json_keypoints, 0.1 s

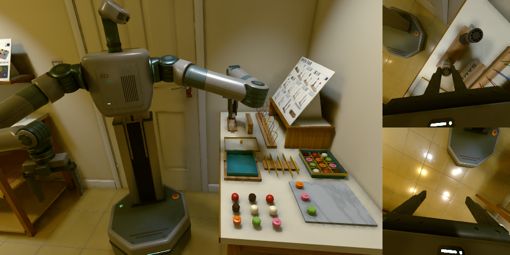R 465 -236 78, 0 0 -100, 0 100 0, 128. L -2 605 99, 1 0 -100, -45 89 0, 30. Base. Camera 1152 160 635, -88 14 -45, 18 98 -6
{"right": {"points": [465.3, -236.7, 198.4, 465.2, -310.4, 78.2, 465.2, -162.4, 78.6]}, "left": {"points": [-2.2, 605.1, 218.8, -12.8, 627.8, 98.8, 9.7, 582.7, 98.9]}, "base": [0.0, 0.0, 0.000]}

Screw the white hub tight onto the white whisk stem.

{"right": {"points": [465.1, -236.7, 198.2, 465.0, -310.3, 78.0, 465.1, -162.3, 78.5]}, "left": {"points": [-2.2, 605.1, 218.1, -4.8, 614.6, 98.1, 1.4, 595.6, 98.1]}}
